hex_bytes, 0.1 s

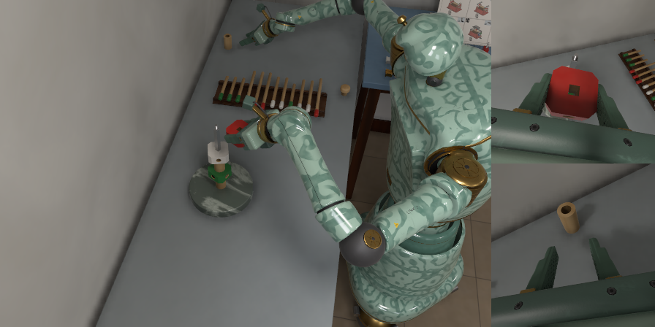R -9 1165 1591, -69 62 37, 47 1 88, 45. L -27 898 842, -58 62 53, 68 1 74, 58. Base. Camera 1232, -1 77 63, 100 1 0

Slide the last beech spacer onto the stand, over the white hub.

800800800800800800983800800800800800800919834782821
